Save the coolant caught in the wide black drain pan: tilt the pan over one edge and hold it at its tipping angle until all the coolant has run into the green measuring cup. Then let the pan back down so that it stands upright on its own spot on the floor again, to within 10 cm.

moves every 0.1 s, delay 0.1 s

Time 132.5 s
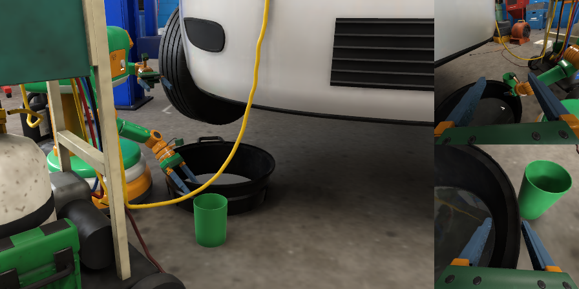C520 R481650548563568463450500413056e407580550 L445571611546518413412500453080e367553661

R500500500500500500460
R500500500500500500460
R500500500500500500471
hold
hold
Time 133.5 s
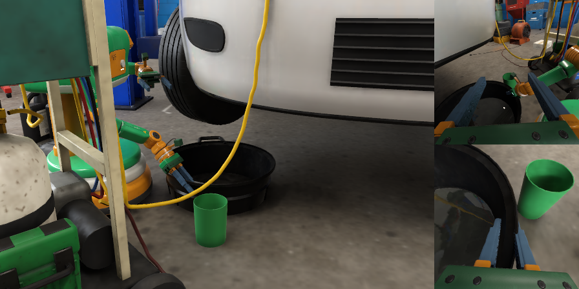C520 R481650549565568465451503413021e406580549 L445570611546518413412500453080e367552661

R500481498e503480504 L499483500e500483500
R499477497e501479502 L499478500e500479500
R498473497e498480501 L500474500e500477501
R498475497e499480501 L500476500e500479501
R499478499e500479501 L499479499e500480500
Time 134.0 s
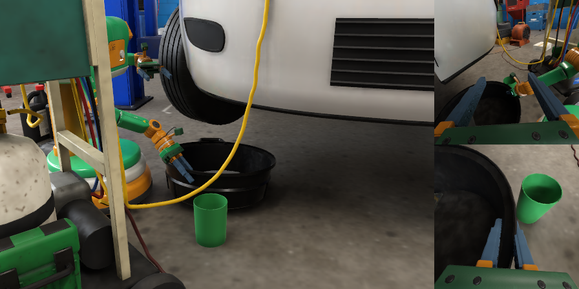C520 R481638548564568464450501414017e405570549 L445558611546518413412500453080e367541662

R499478500e499480500 L499480499e500480499
R499479500e499480500 L499481500e500480499
R499480500e498480499 L499480500e500480500
R500480500e499480499 L500480499e501481500
R500479500e499480499 L500479499e501480500
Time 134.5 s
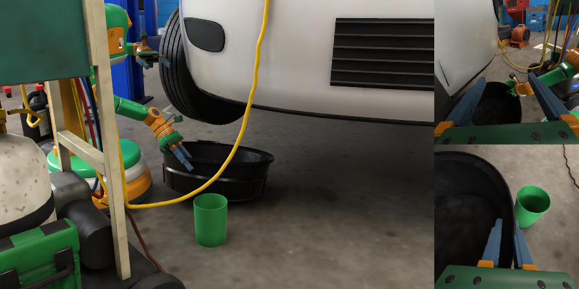C520 R481627548563568463450499414016e405559549 L445547611546518413412500453080e367531661

R500480500e500480499 L499480500e500480500
R499479500e499480499 L499480500e500480500
R499479500e498480499 L499480500e500480500
R499479500e499480500 L499480499e500480500
R499480500e500479500 L499481499e500480500
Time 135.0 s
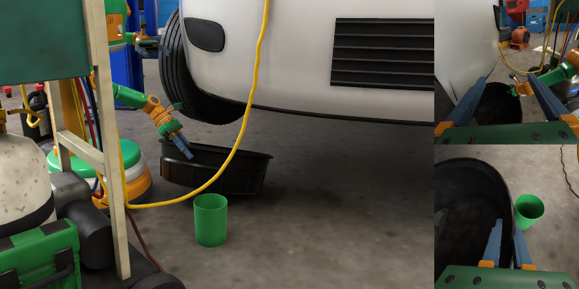C520 R481616548563568463450500413015e405549549 L445537611546518413412500453080e367520661

R500480500e501479500 L500480499e500481500
R500480499e500479500 L499480500e500480500
R500479499e500479500 L499480500e500480500
R500481501e500479499 L499482500e500481499
R501485503e500479498 L499485499e501482499
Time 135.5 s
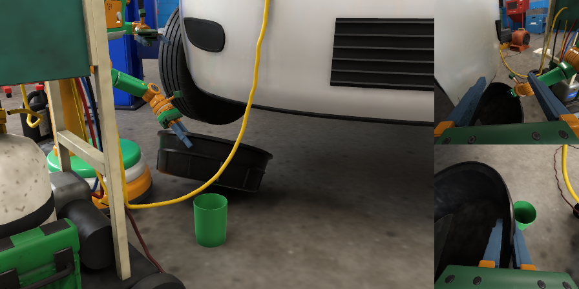C520 R481606548562567460449495414014e407537550 L446527611546518413412500453080e367509661

R500491503e499487497 L499491499e501488499
Re497496496
hold
R500500502507499498500
hold
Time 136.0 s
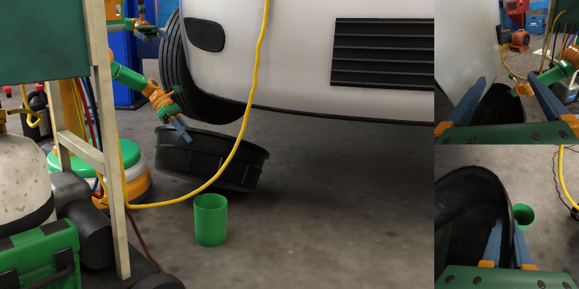C520 R480603548563567461450496413015e407533550 L446524611546518413412500453080e367506661

hold
R500498502
R500497501506500499500
R499496498505500499500
R499494496
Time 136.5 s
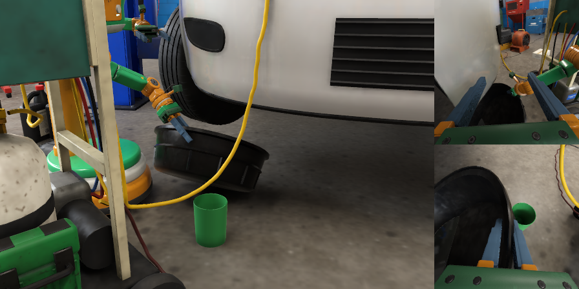C520 R480602547562569462450497414016e406534549 L446524611546518413412500453080e367506661

R499491494502500498500
R498489492502500500500
R497486490501500500500
R498484489500500500500
R498481487499501501500
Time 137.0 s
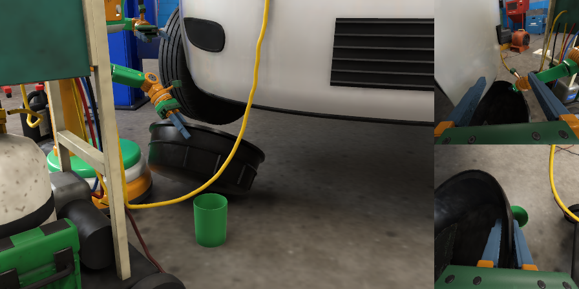C520 R479596542561568458450491414017e402535545 L446524611546518413412500453080e367506661

R497479486498502501500
R497477488497502500500
R497475490498502500500
R497475492499502501500e499501503
R496476492499503500500e499501505
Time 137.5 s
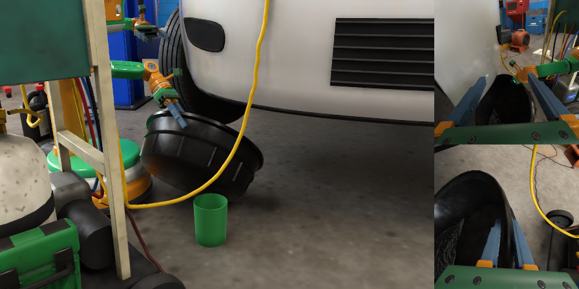C520 R477585535554566448448478418018e400536544 L446524611546518413412500453080e367506661

R495478492500504499500e499501502
R493481492502504498500e497502498
R491481491503504498500
R488480489503504498500
R487478490503505498500
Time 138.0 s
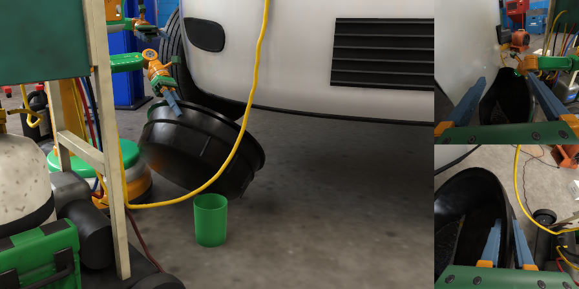C520 R473574529548565442442474423018e397536544 L446524611546518413412500453080e367506661

R487477491502505498500
R488475492502505498500
R487476492502504498500
R487476492502504498500
R486477492501503498500
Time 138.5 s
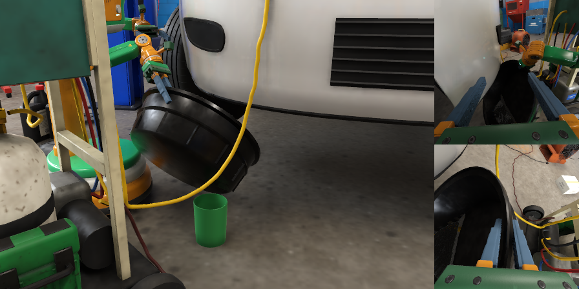C520 R465563525542565437436473428018e395536543 L446524611546518413412500453080e367506661

R485477491501503498500
R484478490500502499500
R485480488500502499500e493500503
R486481487500502499500e491500507
R486482486500502500500e493500502
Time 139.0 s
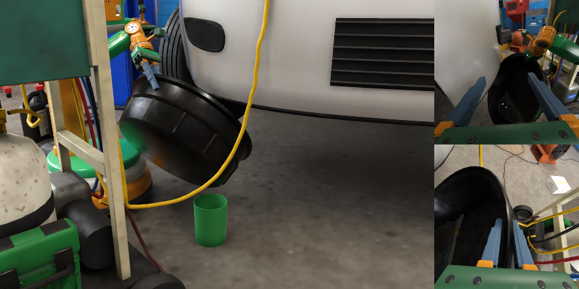C520 R457552519539564433434469432017e391537543 L446524611546518413412500453080e367506661

R487484484500501500500e496500496
R489486483500501500500
R490488484500501499500
R492490486500501499500
R493492488
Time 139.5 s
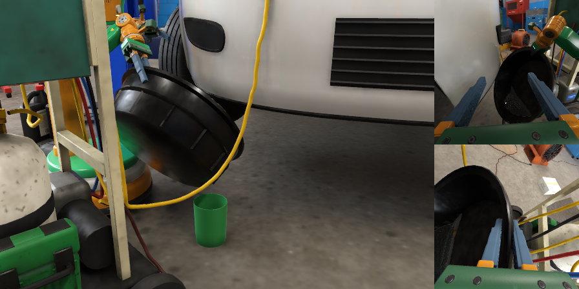C520 R452546510536562430435463434016e389537539 L446524611546518413412500453080e367506661

R495493490501501499500
R496494493
R497495495
R498497498502500498500
R499498500
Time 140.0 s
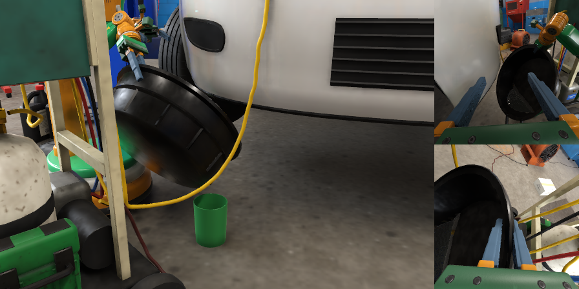C520 R450544506535561429435461435015e389536537 L446524611546518413412500453080e367506661

hold
hold
R499497502502500497500
hold
hold
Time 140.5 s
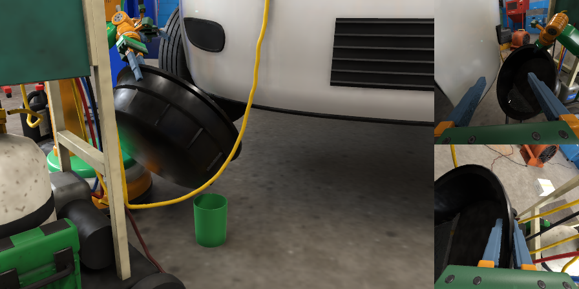C520 R450544506535560428434461435015e388536537 L446524611546518413412500453080e367506661

hold
hold
hold
hold
hold
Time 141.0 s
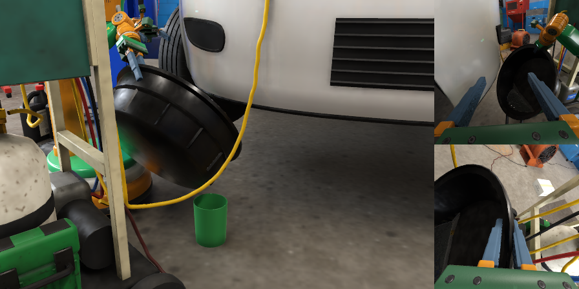C520 R450544506535560428434461435015e388536537 L446524611546518413412500453080e367506661

hold
hold
hold
hold
hold
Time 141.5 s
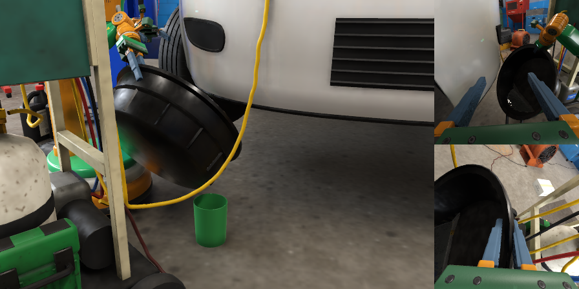C520 R450544506535560428434461435015e388536537 L446524611546518413412500453080e367506661

hold
hold
hold
hold
hold
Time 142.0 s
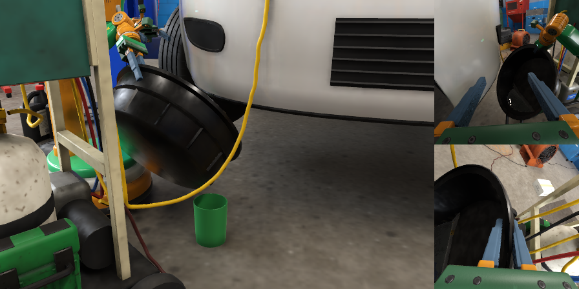C520 R450544506535560428434461435015e388536537 L446524611546518413412500453080e367506661

hold
hold
hold
hold
hold
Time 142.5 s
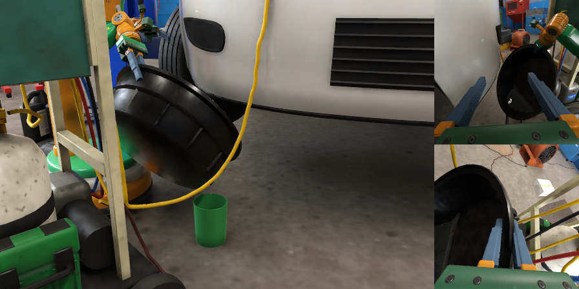C520 R450544506535560428434461435015e388536537 L446524611546518413412500453080e367506661

hold
R500495501e501496501 L499496500e500496500
R500488501e501490501 L499490500e500490500
R499480502e502483501 L499482501e500483500
R499474502e504480502 L499476501e500479501
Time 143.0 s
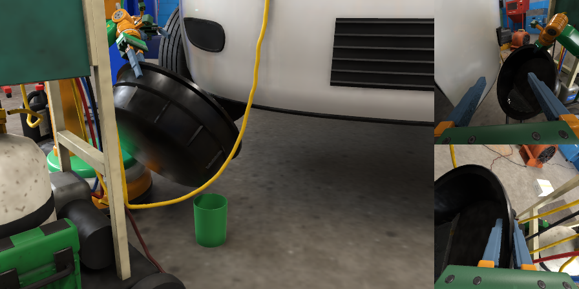C520 R450540506534560428434461436015e389533537 L446520611546518413412500453080e367502661

R500474502e504480502 L499476500e500478501
R500477502e502480501 L499478500e500480500
R499479502e500480501 L499480500e500481499
R499479501e500480501 L499481500e500481499
R499478501e501480501 L499481500e500480500
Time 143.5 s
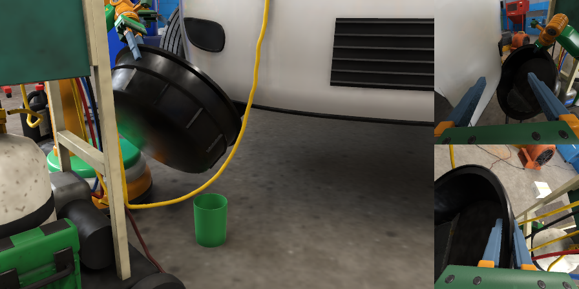C520 R450529506535560428434461435015e390522537 L446508610546518413412500453080e367491661

R499479502e500480501 L499481501e500481500
R499479502e500480501 L498481501e500481499
R499481502e499480501 L499483500e500481499
R499486501e496481501 L499488500e501484499
Re496489500
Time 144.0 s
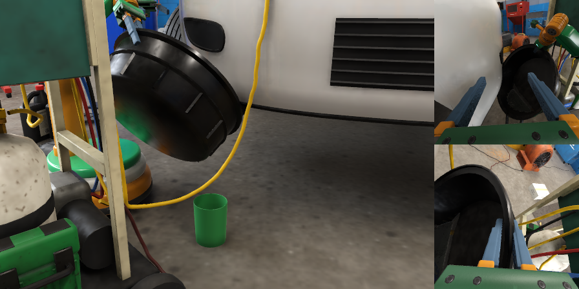C520 R450520506535560428434461435015e389512537 L446499611546518413412500453080e367482661

hold
R499498502
hold
hold
hold
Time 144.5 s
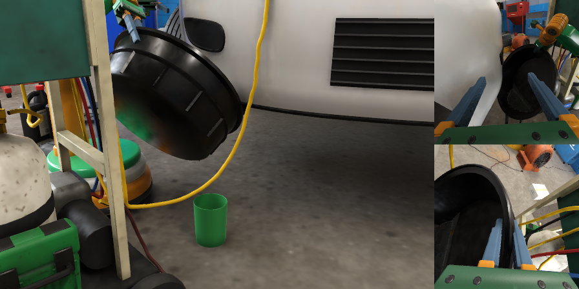C520 R450520506535560428434461435015e388511537 L446499611546518413412500453080e367481661

hold
hold
hold
R499498501502501498500
R499499500
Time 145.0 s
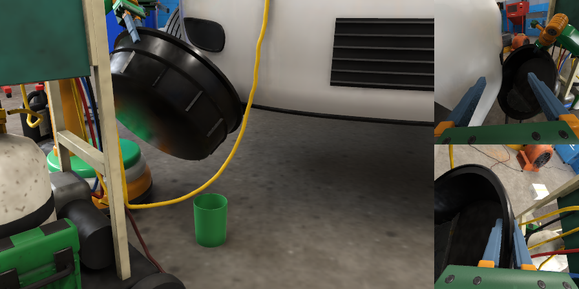C520 R450520505534560428434461436015e389511537 L446499611546518413412500453080e367481661

R499500499503502498500
R499501498503502497500
R499501497502503497500
R498502495502504498500
R498504494503505498500
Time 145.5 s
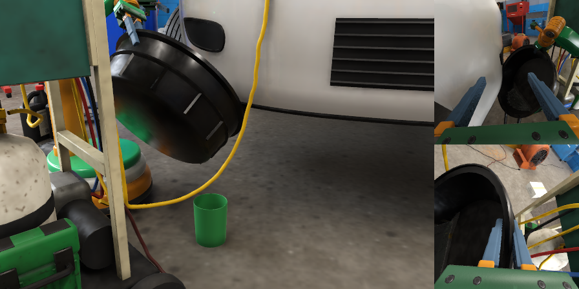C520 R450521503530560426431460440015e389511537 L446499611546518413412500453080e367481661

R498505493502506498500
R497505492502507498500
R497506491502507498500
R498507490502507497500
R497506490502507497500
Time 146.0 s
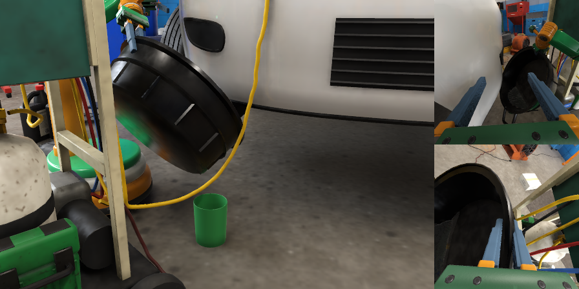C520 R448526497520560422424459449015e391511537 L446499611546518413412500453080e367481661

R497506491502507498500
R497506491502507498500
R497506492501508498500
R497505492501508497500
R498503494501507497500
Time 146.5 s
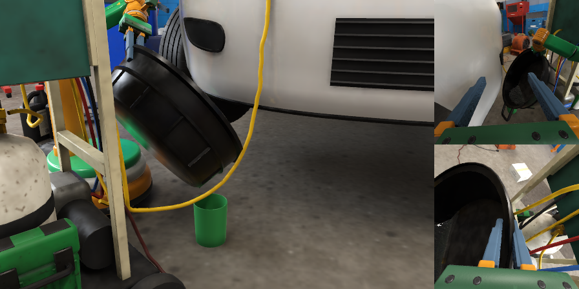C520 R447531492507560420418458462015e395511537 L446499611546518413412500453080e367481661

R498502497501506498500e506500508
R498502499501506498500
R498501500501506498500e507499511
R497499501501506498500
R496499503501505498500e505499510
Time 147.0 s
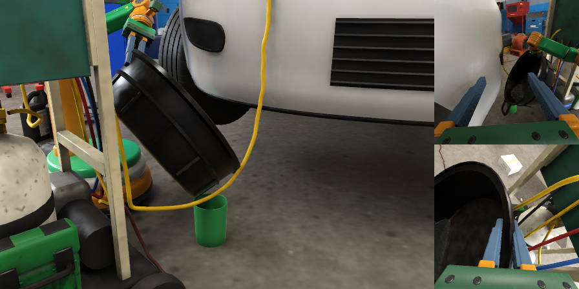C520 R445533490495559419415456473014e399511541 L446499611546518413412500453080e367481661

R496498503500504498500e503500510
R496498503500503498500e502500509
R496498502500502498500e501500505
R496497502e500499503
R496497502500501498500e500499504
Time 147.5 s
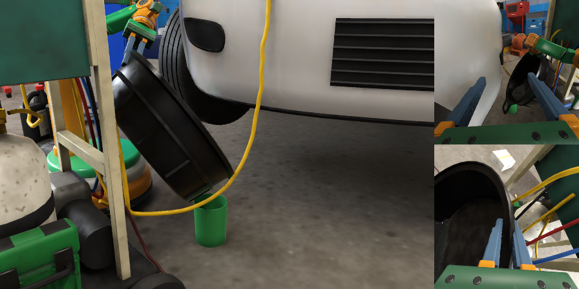C520 R443533491489558419414453478014e401511545 L446499611546518413412500453080e367481661

Re501499506
R499498502500501497500
hold
hold
R500497501
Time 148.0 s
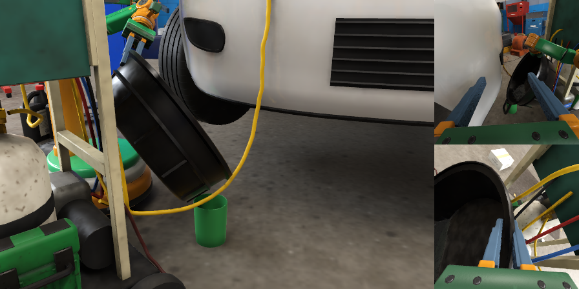C520 R442533491488557419414453480014e401511545 L446499611546518413412500453080e367481661

hold
R500498501500500497500
hold
hold
hold
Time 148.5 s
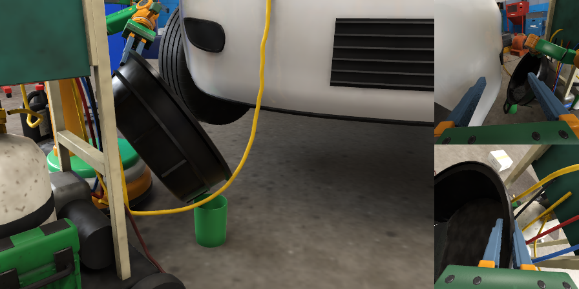C520 R442533491488557418414453480014e400511545 L446499611546518413412500453080e367481661

hold
R500497501
hold
hold
hold
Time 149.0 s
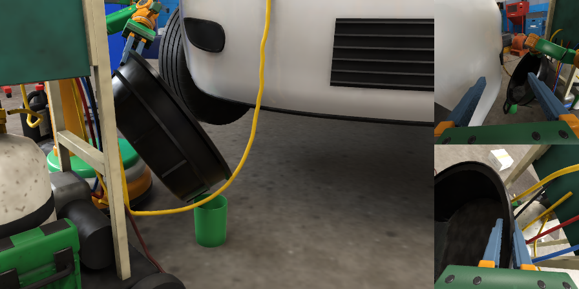C520 R442533491488557419414453480014e401511545 L446499611546518413412500453080e367481661

hold
hold
hold
hold
hold
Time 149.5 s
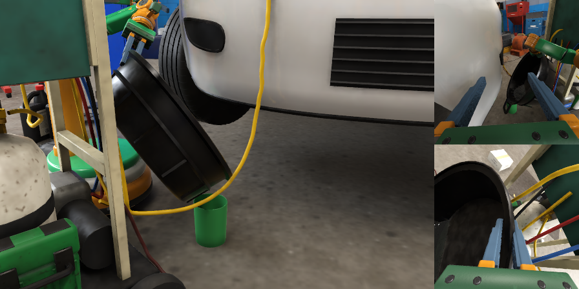C520 R442533491488556418414453480014e401511545 L446499611546518413412500453080e367481661

hold
hold
hold
hold
hold
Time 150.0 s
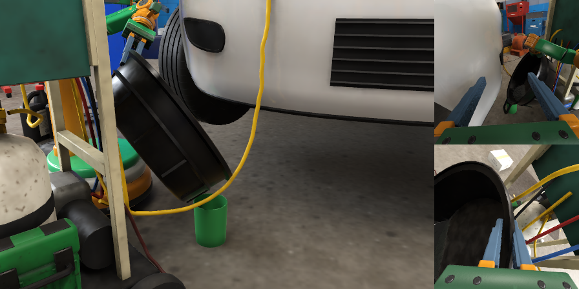C520 R442533491488557418414453480014e401511545 L446499611546518413412500453080e367481661

hold
hold
hold
hold
hold
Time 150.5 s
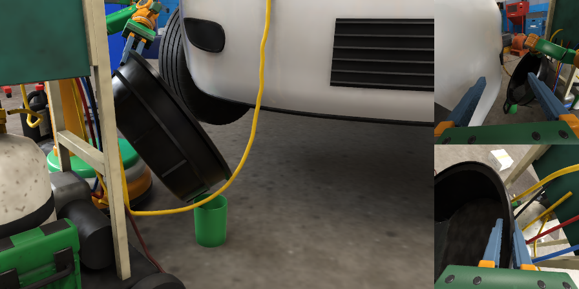C520 R442533491488557418414453480014e401511545 L446499611546518413412500453080e367481661

hold
hold
hold
hold
hold
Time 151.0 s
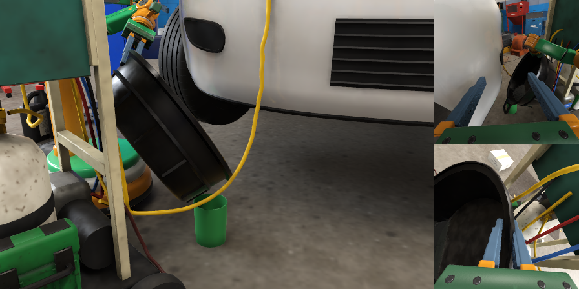C520 R442533491488556418414453480014e401511545 L446499611546518413412500453080e367481661

hold
hold
hold
hold
hold
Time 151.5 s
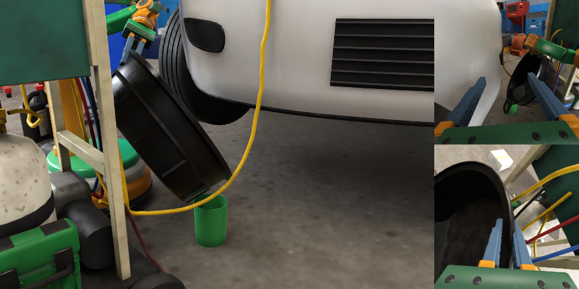C520 R442533491488557418414453480014e401511545 L446499611546518413412500453080e367481661

hold
hold
hold
hold
hold
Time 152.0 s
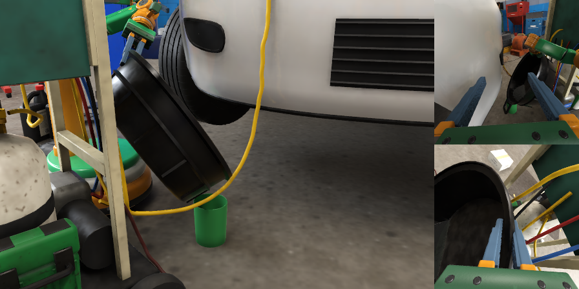C520 R442533491488557418414453480014e401511545 L446499611546518413412500453080e367481661

hold
hold
hold
hold
hold
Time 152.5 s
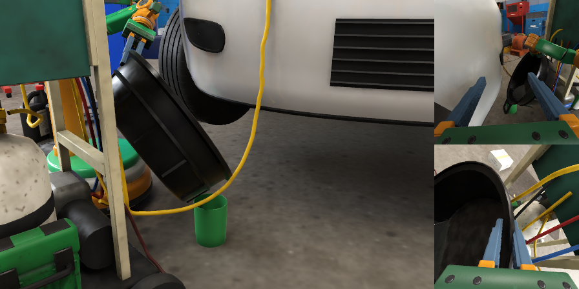C520 R442533491488557418414453480014e401511545 L446499611546518413412500453080e367481661

hold
hold
R500497502
R500496502500500498500
R499496502
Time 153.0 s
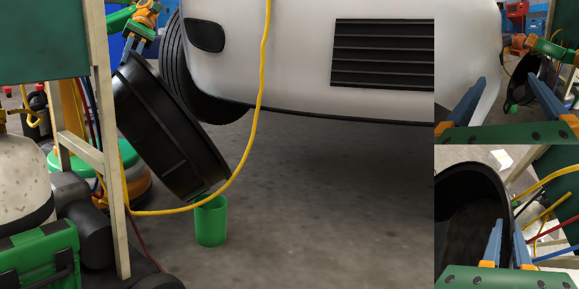C520 R442532491488556418414452480014e401510545 L446499611546518413412500453080e367481661

R499497503500501498500
R499497503
R499497503500501498500
R499497504501500498500
R498497504500501499500
